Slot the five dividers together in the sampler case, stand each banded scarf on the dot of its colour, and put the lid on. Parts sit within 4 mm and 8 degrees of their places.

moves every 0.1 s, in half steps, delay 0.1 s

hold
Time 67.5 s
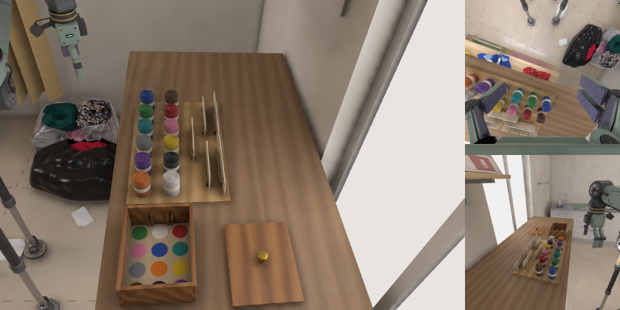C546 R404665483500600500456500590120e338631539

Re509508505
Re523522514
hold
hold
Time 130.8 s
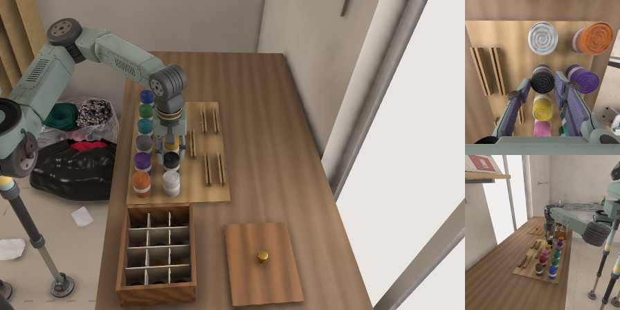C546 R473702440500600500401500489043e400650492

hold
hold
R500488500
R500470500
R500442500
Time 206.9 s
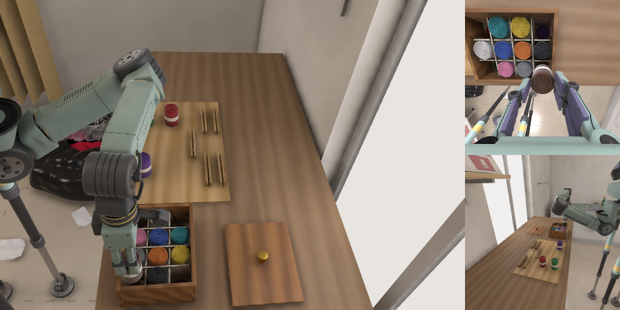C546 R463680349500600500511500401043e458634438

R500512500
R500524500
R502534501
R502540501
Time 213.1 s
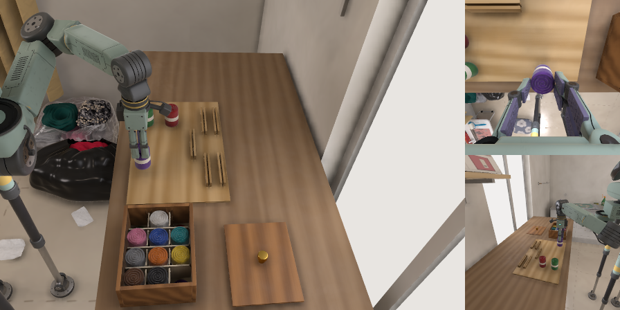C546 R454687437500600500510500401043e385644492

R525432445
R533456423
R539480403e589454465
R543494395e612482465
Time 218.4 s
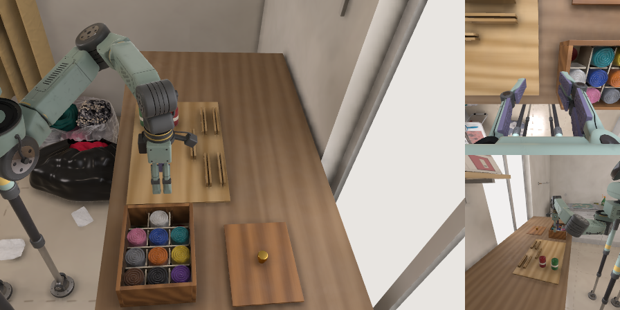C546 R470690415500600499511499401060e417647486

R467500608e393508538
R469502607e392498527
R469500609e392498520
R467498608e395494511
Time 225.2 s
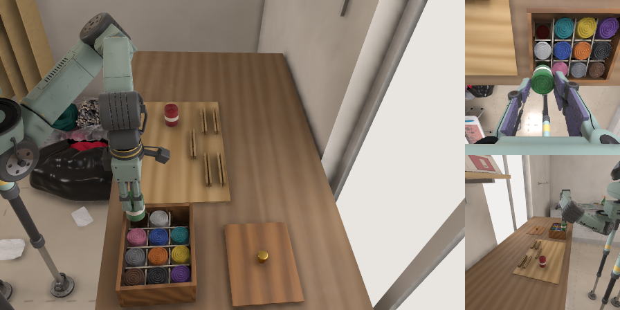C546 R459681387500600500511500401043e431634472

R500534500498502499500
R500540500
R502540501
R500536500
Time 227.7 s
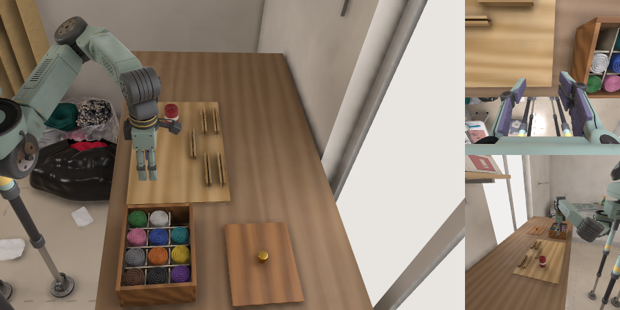C546 R462690425500600499510499401060e401648492

R509500609e427490507
R507500610503498500500
R509500609e443496502
R509500611e447486498
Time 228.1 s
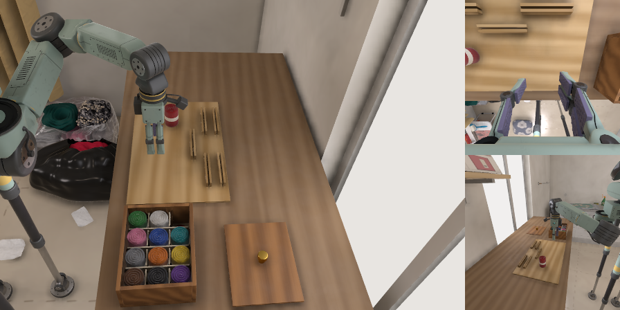C546 R464690448500600499511499401060e386648493

R507498610e460492498
R509500609
R510502610
R510500604
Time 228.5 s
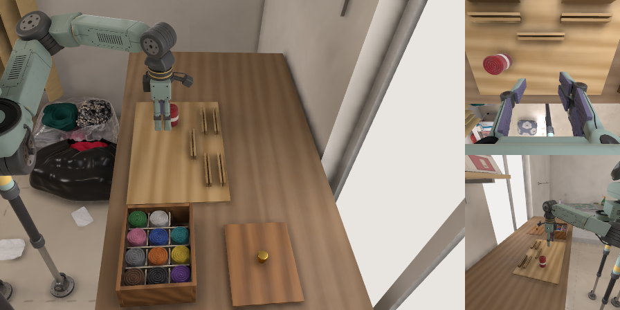C546 R465690468500600499511499401060e380648493

R506500599e489480494
R508506584e494476492
R506510565503500500500
R505518535
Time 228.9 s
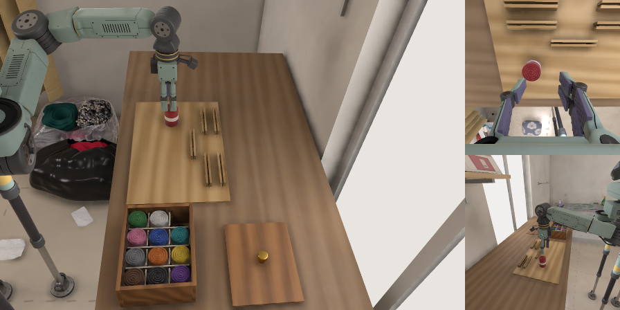C546 R467691490500600499511499401060e378647493

R503518515
R500512503
hold
hold
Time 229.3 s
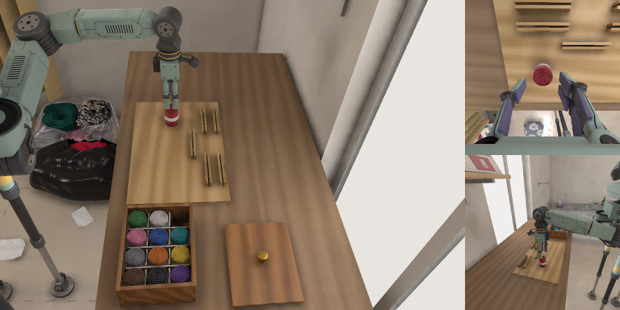C546 R467694494500600500511500401060e378648493

R501500498
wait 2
R500512500
R500524500
R500532500
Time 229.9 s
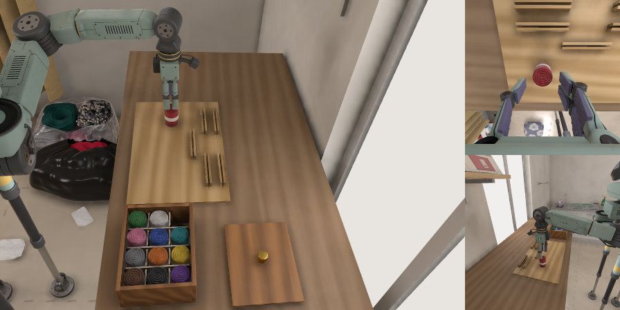C546 R467695494500600500511500401060e378649493

R500532500
R500524500
R500516500500500500478
R500508500
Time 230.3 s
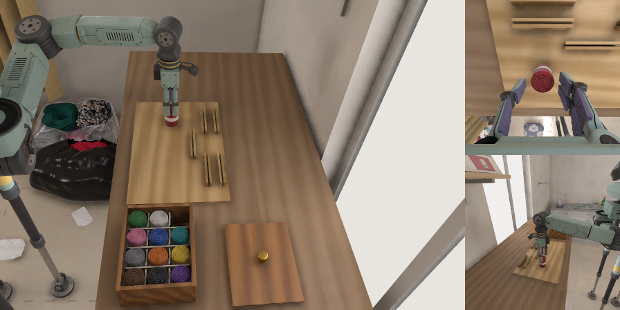C546 R467701494500600500511500401060e378651494

R500504500
hold
hold
hold
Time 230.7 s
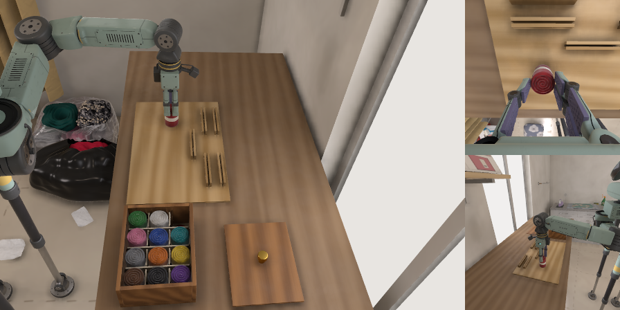C546 R467702494500600500511500401043e378652494

R500486500
R500468500500500500493
R501440498500500500504
R500416497
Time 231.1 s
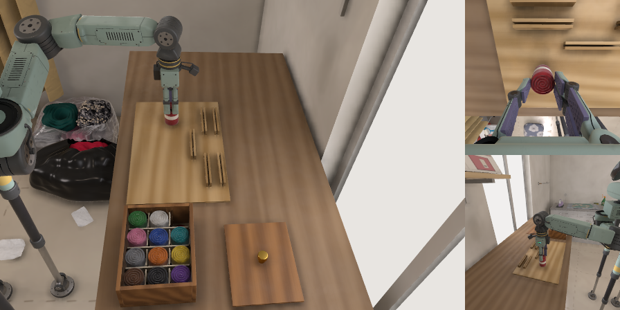C546 R467697494500600500511500401043e378649493

R502406486
R504410470
R510432444
R514454421
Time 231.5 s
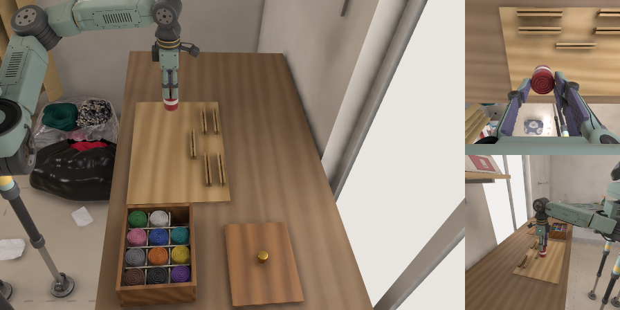C546 R468679489500600500511500401043e381639490

R516478399
R518492388e534492497
R519500383e547502500
R520502389e554504498
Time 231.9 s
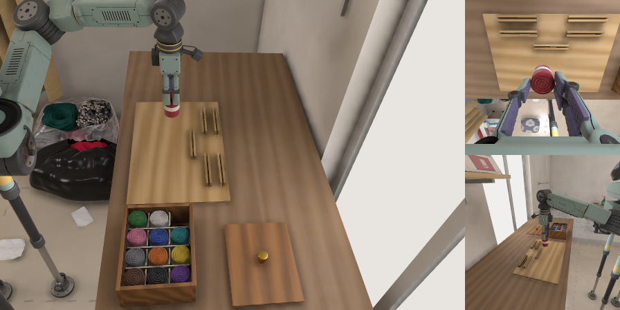C546 R472674468500600501511501401043e388636489

R519502386
R519500383
R519500383
R520500382e575492479
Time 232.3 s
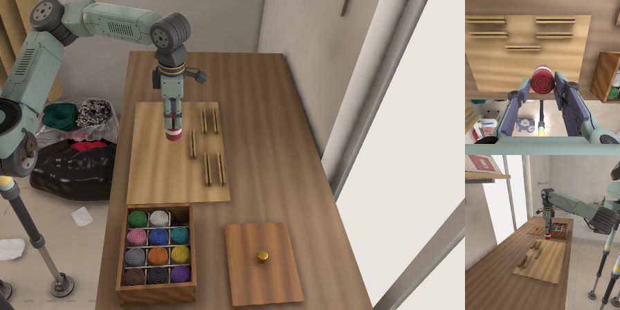C546 R475674444500600501511501401043e400632485

R521500384e585506479
R520500389e580498470
R519500383e586498462
R519500383e591504456
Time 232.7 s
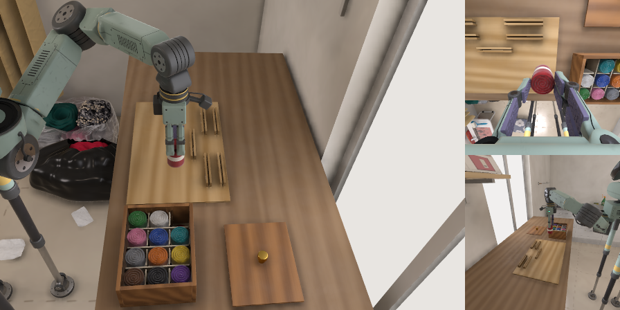C546 R479675420500600501511501401043e418632479

R519500386e591504450
R518504390e590514448
R515512413e571518455
R512522435
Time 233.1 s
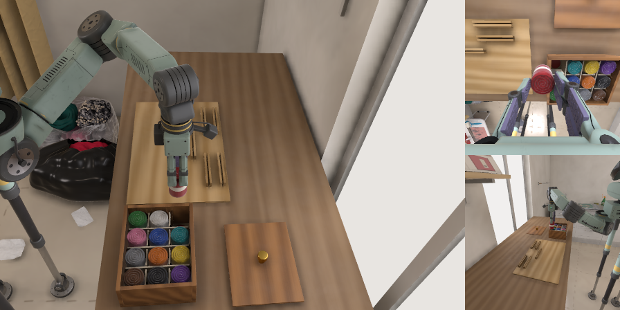C546 R483675396500600501511501401043e436634468

R505526465
R502522486
R500514500
hold
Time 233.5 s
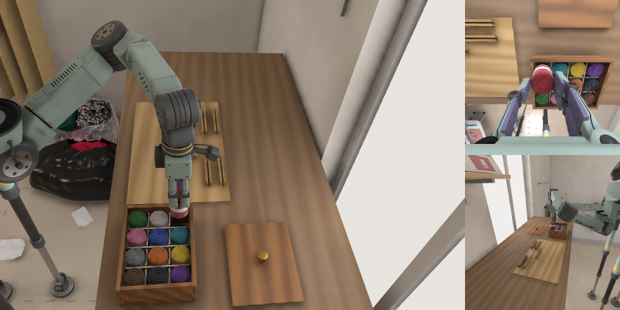C546 R484680389500600500511500401043e439635466

hold
hold
R502506501
R502512501
R500524500
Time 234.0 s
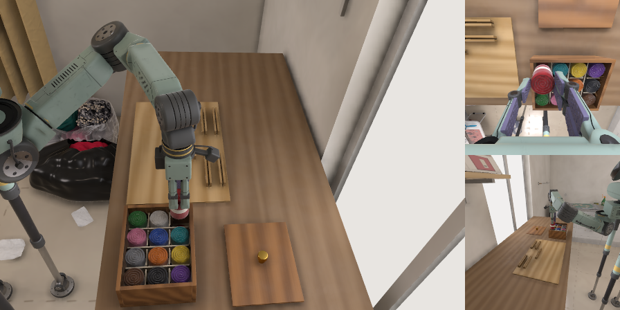C546 R484681390500600500511500401043e439636466

R500534500
R500542500
R502542501
R500538500
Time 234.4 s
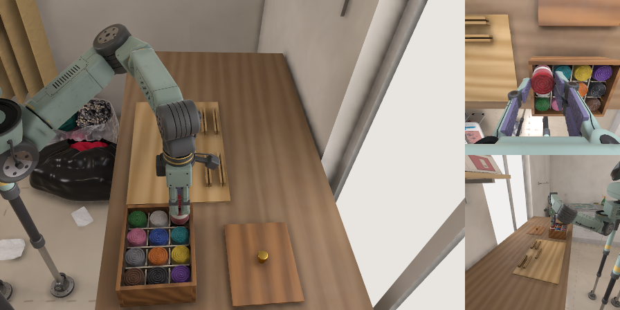C546 R485688390500600500511500401043e440639467

R500530500
R500524500
R500520500
R500514500
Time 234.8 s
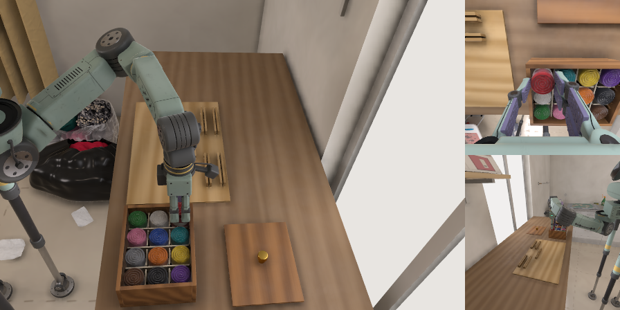C546 R485695390500600500511500401043e440641468

R500508500500500500510
R500504500500500500507
hold
hold
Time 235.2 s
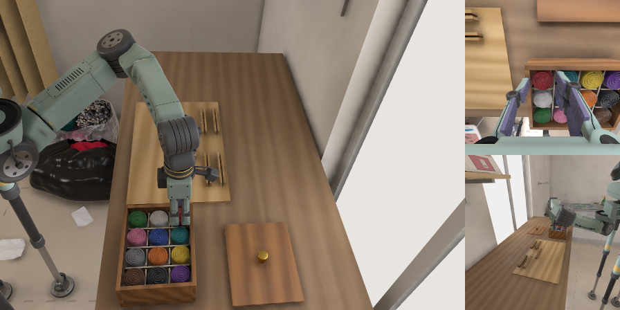C546 R485696390500600500511500401050e441642468

hold
hold
R501486498500500500494
R508476496
R532472490
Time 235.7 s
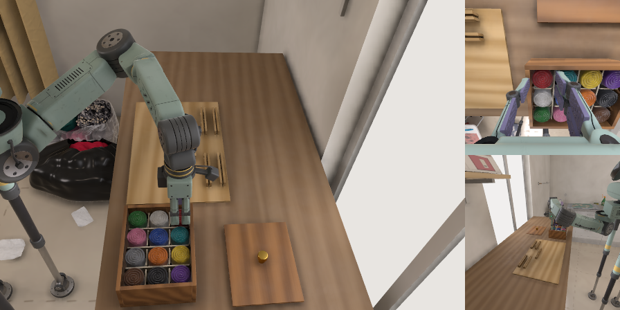C546 R485694389500600500511500401044e441641467

R559474479
R585484469
R599494465
R605500465
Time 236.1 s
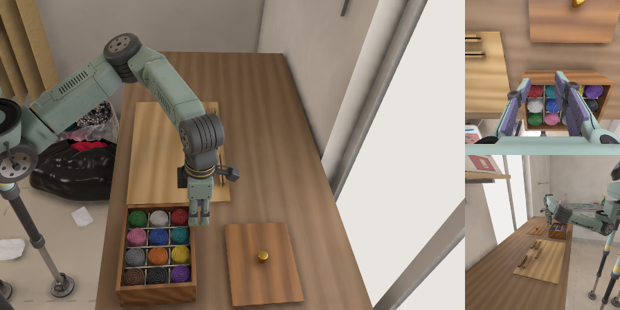C546 R501690384499600500511500401044e450640457

R606502463
R604502462
R602504465
R595514467
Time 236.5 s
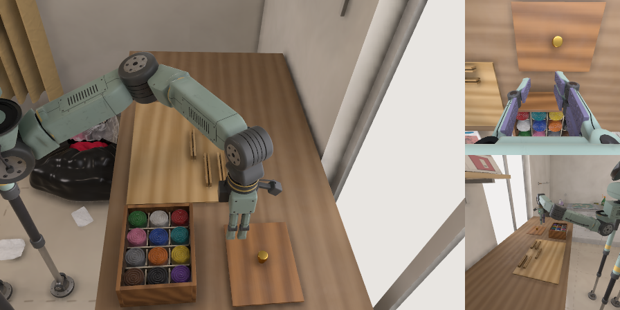C546 R523690376499600500511500401044e461643440

R584528471
R559544479
R533552488
R515544497
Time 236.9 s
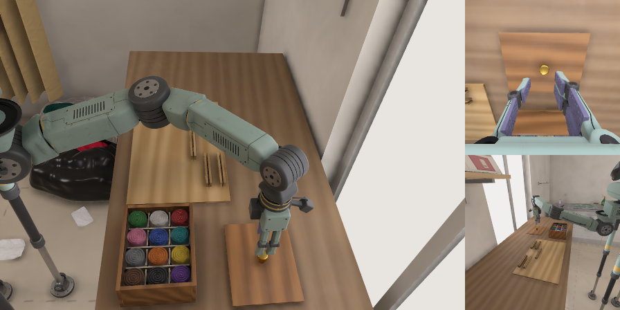C546 R536698371499600500511501401044e467648428

R506528499
R501514498
hold
hold
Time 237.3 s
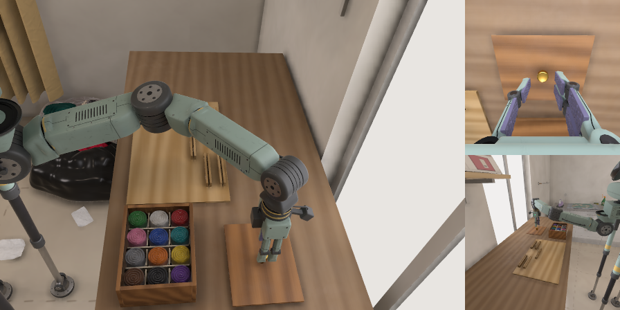C546 R536702371500600500511500401044e467650428

hold
R500514500
R500528500498500499500
R502542501
R502542501
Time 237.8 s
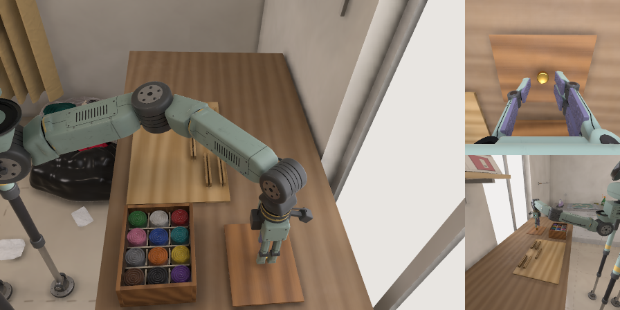C546 R536706371500600500511500401044e467653430

R498534499
R498520499500500500466
R500510500
hold
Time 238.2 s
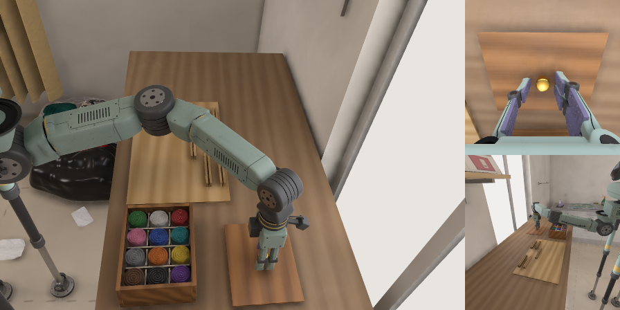C546 R536712371500600500511500401041e468655430

hold
R500500500
hold
hold
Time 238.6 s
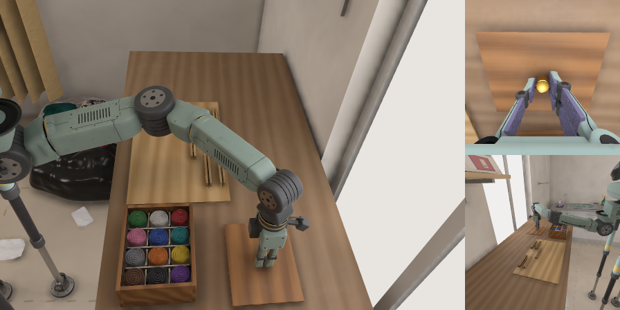C546 R536713371500600500511500401025e468655430

hold
hold
R500488500
R500470500
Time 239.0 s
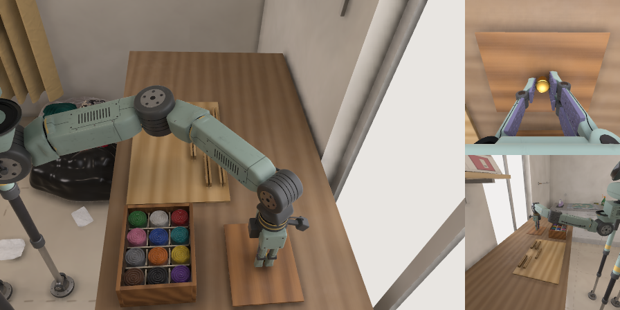C546 R536712371500600500511500401024e468655430

R500440500
R498414499
R491400498
R478402498
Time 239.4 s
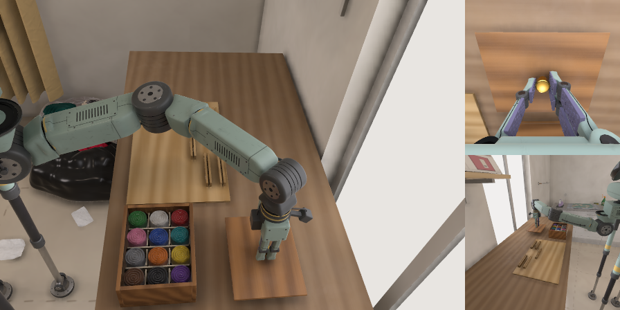C546 R536699371500600500511500401024e466648428

R454420499
R432440498
R410468498e474480556
R396486497e472486562
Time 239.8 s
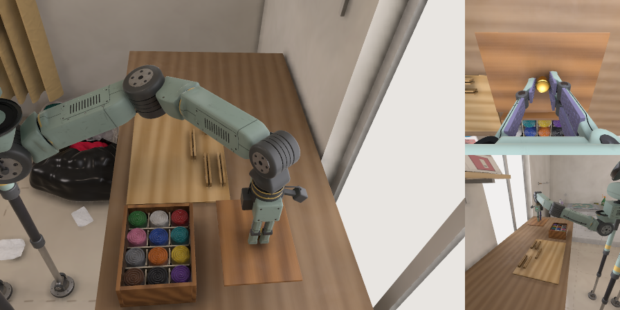C546 R525684371501600500511500401024e461640436

R386496496
R385498495
R385500495
R386500496
